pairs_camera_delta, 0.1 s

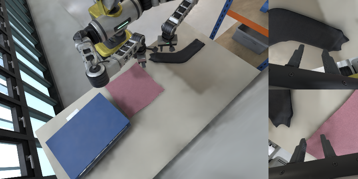R 60 -168 961, 20 41 89, 5 90 -43, 36. L 207 -263 991, 12 28 95, -99 3 11, 45. Base. Camera 883, -11 -42 -90

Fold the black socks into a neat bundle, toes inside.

R: position x=-17 y=+20 z=-9 rotation rx=+1.4 ry=+7.6 rz=+14.0 | L: position x=-43 y=+20 z=+3 rotation rx=+5.6 ry=+2.9 rz=+6.8 grip=+3
